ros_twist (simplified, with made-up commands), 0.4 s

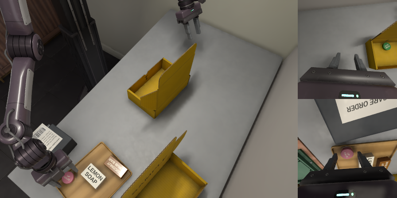R 457 -531 38, 25 1 -97, 6 100 2, 64. L 447 257 166, 55 -9 -83, -15 -99 0, 44. Base. Camera 760 -434 834, -32 38 -87, 76 65 1

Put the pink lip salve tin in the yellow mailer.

right_twist: {linear: {x: -0.001, y: 0.000, z: -0.026}, angular: {x: -0.01, y: 0.00, z: 0.00}}
right_gripper: {position: 0.047}
left_twist: {linear: {x: 0.000, y: 0.000, z: 0.000}, angular: {x: 0.00, y: 0.00, z: 0.00}}
left_gripper: {position: 0.044}
cmd_vel: {linear: {x: 0.000, y: 0.000}, angular: {z: 0.000}}
